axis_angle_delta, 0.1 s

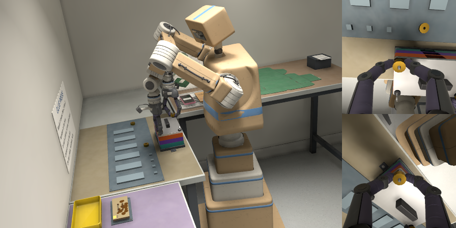R 281 -65 96, 0 0 -100, -84 54 0, 18, tips 0 -17 145, 0 18 146. L 345 120 97, 0 0 -100, 28 -96 0, 17, tips 0 18 145, 0 -16 146. Base. Camera 198 1623 810, 5 -92 -39, -99 0 -12

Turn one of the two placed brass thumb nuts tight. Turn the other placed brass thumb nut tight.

right position: 0.0 0.0 0.0; rotation: 0.00 -0.02 -1.00 14.0; gripper: 0.1; thumb: 0.0 2.5 -1.2; index: 0.0 -3.8 -2.1
left position: -0.5 -0.2 0.0; rotation: -0.03 0.17 -0.99 2.7; gripper: 0.2; thumb: 0.0 -2.7 -1.4; index: 0.0 3.5 -2.1
base: 0.0 0.0 0.0
